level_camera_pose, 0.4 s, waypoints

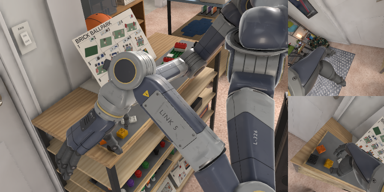R -151 683 746, -1 100 0, -79 -1 61, 46, tips 15 16 124, 24 77 125, 7 77 125, -10 40 66, -21 39 59. L -154 460 394, 0 100 0, 95 0 31, 96, tips 15 12 123, 21 -106 124, 4 -106 125, -13 -107 122, -28 -104 102. Base. Camera 755, -5 60 80, 100 9 0
R462671436499600500421499561046t500500500i500500500m500500500r500500500l500500500 L461615348500600500595500531096t500500500i500500500m500500500r500500500l500500500 B500500500

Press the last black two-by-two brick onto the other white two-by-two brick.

R461670432500600500403500523057t500495500i500506500m500506500
